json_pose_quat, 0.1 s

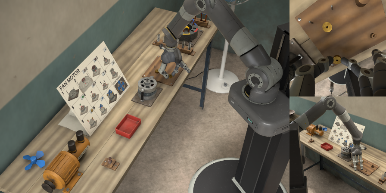R 187 -555 49, -2 0 -100, -100 -9 2, 19, tips 0 -24 176, 30 102 174, 0 19 178, -30 106 172. Base. Camera 1038 910 1442, -31 -66 -68, -90 43 -1
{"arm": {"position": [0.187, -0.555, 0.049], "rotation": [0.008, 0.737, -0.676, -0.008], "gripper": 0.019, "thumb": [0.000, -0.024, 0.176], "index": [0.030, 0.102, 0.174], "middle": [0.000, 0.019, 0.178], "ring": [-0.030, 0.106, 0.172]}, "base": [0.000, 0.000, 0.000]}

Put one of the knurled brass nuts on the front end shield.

{"arm": {"position": [0.193, -0.545, 0.082], "gripper": 0.005, "thumb": [0.000, -0.016, 0.173], "index": [0.030, 0.101, 0.174], "middle": [0.000, 0.007, 0.174], "ring": [-0.030, 0.108, 0.171]}}
